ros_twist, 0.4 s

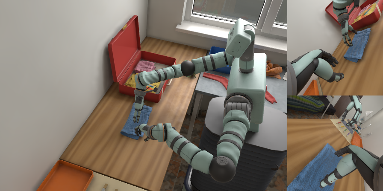R 556 150 66, 0 0 -100, -7 100 0, 81, tips 13 -11 103, 18 86 105, 4 89 106. L 470 339 132, 19 -9 -98, -89 41 -21, 30, tips 12 -18 104, 18 -60 105, 3 -60 106. Base. Camera 222 1170 1171, 22 -71 -67, -94 -33 4

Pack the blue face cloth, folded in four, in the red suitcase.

right_twist: {linear: {x: 0.000, y: 0.000, z: -0.009}, angular: {x: 0.00, y: 0.00, z: 0.00}}
right_gripper: {position: 0.081}
right_thumb: {thumb_x: 0.001, thumb_y: 0.011, thumb_z: 0.002}
right_index: {index_x: -0.001, index_y: -0.009, index_z: 0.004}
right_middle: {middle_x: 0.000, middle_y: -0.013, middle_z: -0.002}
left_twist: {linear: {x: 0.000, y: 0.000, z: 0.000}, angular: {x: 0.00, y: 0.00, z: 0.00}}
left_gripper: {position: 0.030}
left_thumb: {thumb_x: 0.000, thumb_y: 0.000, thumb_z: 0.000}
left_index: {index_x: 0.000, index_y: 0.000, index_z: 0.000}
left_middle: {middle_x: 0.000, middle_y: 0.000, middle_z: 0.000}
cmd_vel: {linear: {x: 0.000, y: 0.000}, angular: {z: 0.000}}
